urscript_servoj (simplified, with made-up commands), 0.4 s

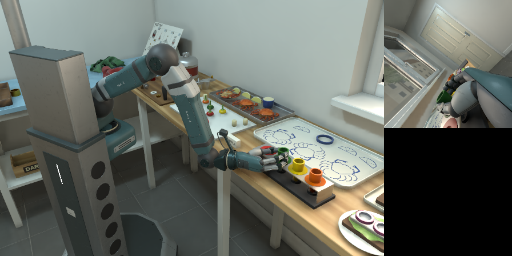R joints 82 52 110 -79 94, 190 -652 79, 71 -69 14, -70 -71 2, 28, tips 15 25 125, 24 68 126, 6 68 125. Torso joints 475. Base. Camera -632 -863 605, 74 48 -46, 53 -85 -4
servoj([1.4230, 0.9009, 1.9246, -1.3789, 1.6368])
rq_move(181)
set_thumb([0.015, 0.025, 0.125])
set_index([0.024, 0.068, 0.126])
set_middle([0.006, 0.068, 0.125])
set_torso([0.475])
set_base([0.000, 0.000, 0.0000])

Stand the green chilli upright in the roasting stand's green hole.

servoj([1.4228, 0.8983, 1.9258, -1.3768, 1.6365])
rq_move(175)
set_thumb([0.015, 0.023, 0.125])
set_index([0.024, 0.071, 0.126])
set_middle([0.006, 0.071, 0.125])
set_base([0.000, 0.000, -0.0002])
